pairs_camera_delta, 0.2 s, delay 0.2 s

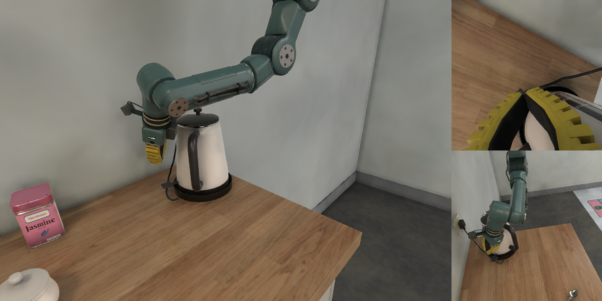R -187 23 720, -18 71 68, 12 -67 73, 0. Base. Camera 422, -4 -92 -40

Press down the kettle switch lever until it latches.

position x=+14 y=+50 z=+35 rotation rx=+0.9 ry=+0.7 rz=-0.9
